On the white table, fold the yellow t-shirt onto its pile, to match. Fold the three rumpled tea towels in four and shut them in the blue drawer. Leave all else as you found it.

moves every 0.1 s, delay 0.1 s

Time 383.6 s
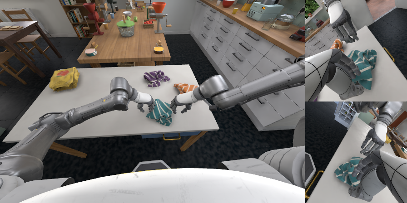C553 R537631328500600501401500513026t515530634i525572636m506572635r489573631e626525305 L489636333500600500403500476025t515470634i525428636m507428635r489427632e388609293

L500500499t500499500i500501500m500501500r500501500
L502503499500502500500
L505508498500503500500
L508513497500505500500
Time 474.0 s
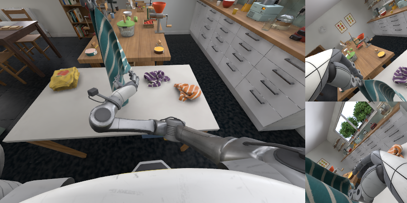C553 R465580348469507595595500531036t514526634i525578635m506578635r489578631e525625298 L447521365503597526490526404000t517456636i526444636m506447636r488449631e373528302

R500490502t500508499i499496500m500498500 Lt503478492
R499494504t500499500i500499500m500500501 Lt503478492
R498497507m500501500e499495506 Lt503478492
R498498511m500501500e500492510 Lt503478492
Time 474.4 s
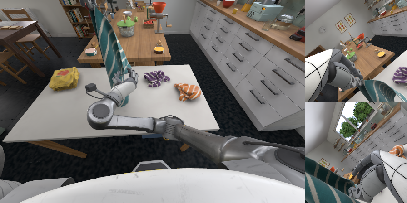C553 R464578351469507595595500531034t515526634i525576635m506578636r489578631e524623300 L447521365503597526490526404000t517456636i526444636m506447636r488449631e373528302

R497498513e501491512 Lt503478492
R497499512e501491511 Lt503478492
R498500509t500503500i500498500m500496500r500496500e501493508 Lt503478492
R500501505t501504500i500496500m500495500r500495500e501496505 Lt503478492
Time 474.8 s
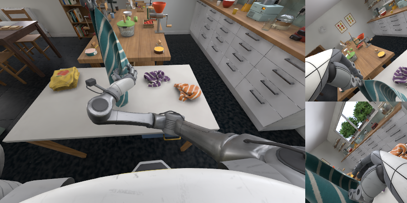C553 R462578356469507595595500531036t514525634i525577635m506577635r489577631e524620304 L447521365503597526490526404000t517456636i526444636m506447636r488449631e373528302

R501503501t501504500m500495500r500495500e502499502 Lt503478492
R501507499t500500501i500499500m500499500e503501501 Lt503478492
R501509499t500504500i500499500m500499500r500496500e503502499 Lt503478492
R501508500t500500501m500499500r500499500e503503498 Lt503478492
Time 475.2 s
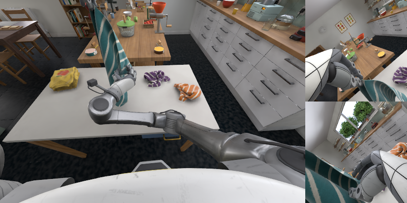C553 R462580357469507595595500531030t515528634i525574635m506573635r489572631e525620305 L447521365503597526490526404000t517456636i526444636m506447636r488449631e373528302

R501504499t500503499r500499500e501502499 Lt503479492
Rt501509498i499496499m500497499r500497500e500501500 Lt503479492
Rt500501500i500499501m500499500r500501500 Lt503478492
Rt500498500 Lt503478492
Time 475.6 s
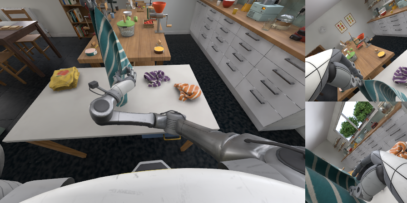C553 R462582357469507595595500531021t516534633i524571635m506571635r489569631e526620304 L447521365503597526490526404000t517456636i526444636m506447636r488449631e373528302

Rt499495501 Lt503478492
Rt500500501i500498499m500499500r500498500 Lt503478492
Rt500501500m500499500r500496500 Lt503478492
Rt500506499i500495499m500498500r500493500 Lt503478492
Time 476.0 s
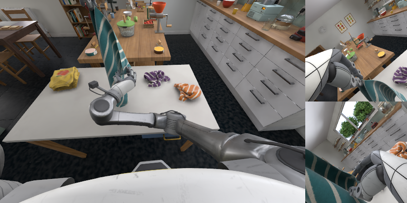C553 R462582357469507595595500531023t515531635i525570635m506570635r489570631e526620304 L447521365503597526490526404000t517456636i526444636m506447636r488449631e373528302

Rt500502499i500500501m500499500r500499500 Lt503478492
Rt500502500i500498501m500497500 Lt503478492
Rt500505499i500499499r500498500 Lt503478492
Rt501512497i499494498m500496499 Lt503478492
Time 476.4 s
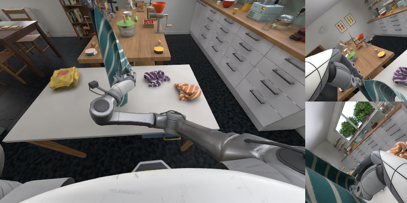C553 R462582357469507595595500531017t516535634i525568635m506568635r489567631e526620304 L447521365503597526490526404000t517456636i526444636m506447636r488449631e373528302

Rt501516495i499492497m500496498r500496500 Lt503478492
Rt501512496 Lt503478492
Rt500507498m500497499r500498500 Lt503478492
Rt499504499 Lt503478492
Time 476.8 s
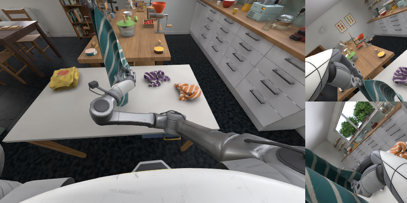C553 R462582357469507595595500531000t518547630i524562633m506564633r489563631e526620304 L447521365503597526490526404000t517456636i526444636m506447636r488449631e373528302

Rt499504498i500497499 Lt503478492
Rt499505498i500496499m500498500r500499500 Lt503479492
Rt499505498r500499500 Lt503479492
Rt499505499 Lt503478492
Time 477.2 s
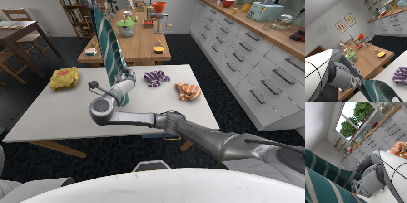C553 R462582357469507595595500531000t518548630i524562633m506562633r489562631e526620304 L447521365503597526490526404000t517456636i526444636m506447636r488449631e373528302

Rt499505499i499495499r500499500 Lt503478492
Rt499505498m500499500r500499500 Lt503478492
Rt500506498i499494499m500498500r500498500 Lt503478492
Rt500506498i499493498 Lt503478492
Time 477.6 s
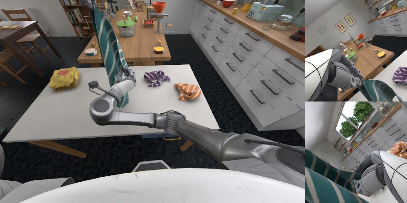C553 R462582357469507595595500531000t518548631i524562634m506561634r489561631e526620304 L447521365503597526490526404000t517456636i526444636m506447636r488449631e373528302

Rt500507498 Lt503478492
Rt500508497m500498499r500498500 Lt503478492
Rt500508497i499493498 Lt503478492
Rt500508497 Lt503478492
Rt500508497 Lt503478492
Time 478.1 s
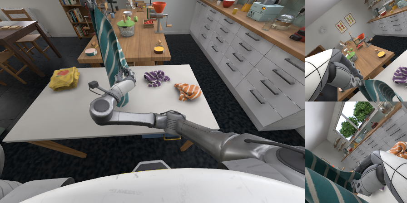C553 R462582357469507595595500531000t518548631i524562635m506560634r489558632e526620304 L447521365503597526490526404000t517456636i526444636m506447636r488449631e373528302

Rt500508497 Lt503478492
Rt500508497 Lt503478492
Rt500508497m500497499 Lt503478492
R504499500499498500500t500508497 Lt503478492
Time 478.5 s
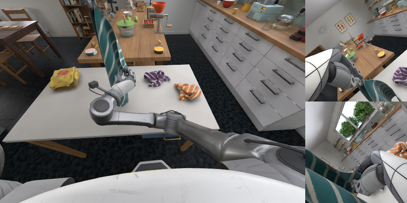C553 R462582357469507595595500531000t518548632i524562635m506560634r489558631e526620304 L447521365503597526490526404000t517456636i526444636m506447636r488449631e373528302

R507497500498495500500t500508497e513499507 Lt503478492
R511495500498491499500t500509497i499492497e521499510 L502499499t503478492
R514493500497488498500t500509497e525504505 Lt503479492
R516492500496486498500t500509496r500499500e525511496 Lt503479492
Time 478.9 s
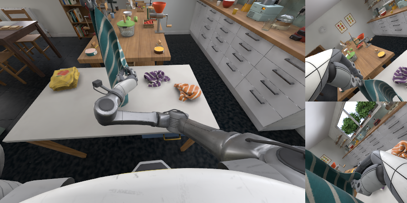C553 R464581357460510591592500540000t518548632i524562635m507560634r489558631e534621307 L447521366503597526490526404000t517456636i526444636m506447636r488449631e373528302

R516491500496485498500t500509496e523514491 Lt503478492
R516491500497486498500t500509496e525511494 L501500498t503478492
R517490501497486498500t500509496e527505500 Lt503478492
R517489502497486497500t500509497e529501505 Lt503478492
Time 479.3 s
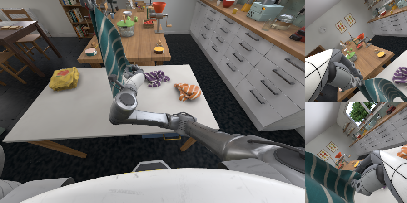C553 R470578357442517580581500559000t518548632i524562635m507560634r489557631e544626305 L447522365503597526490526404000t517456636i526444636m506447636r488449631e373528302

R518489502497486496500t500509497e529498508 Lt503478492
R518489502496487495500t500509497e527494510 L502499499500500501500t503478492
R519488502496488493500t500509496e525491511 L501499499500501501500t503478492
R519486503496489492500t500509496e525488513 L501500498t503478492
